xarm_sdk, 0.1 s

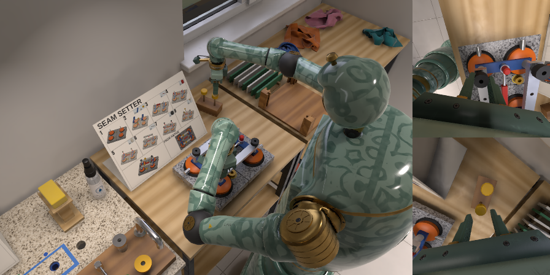R 601 -375 144, 1 0 -100, 50 -87 0, 41. L 375 1 151, 0 0 -100, 81 -59 0, 29. Base. Camera 114 613 1123, 30 -57 -77, -87 -49 2
right.set_servo_cartesian([600.7, -375.3, 144.3, 179.7, -0.5, 29.8])
right.set_gripper_position(315)
left.set_servo_cartesian([375.2, 1.3, 150.6, 179.9, 0.1, 53.9])
left.set_gripper_position(222)
base.move(0.0, 0.0, 0.0)

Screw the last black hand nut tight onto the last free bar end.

right.set_servo_cartesian([600.9, -375.7, 144.0, 179.8, -0.5, 29.8])
left.set_servo_cartesian([375.0, 0.0, 150.3, 180.0, 0.1, 53.9])
left.set_gripper_position(307)
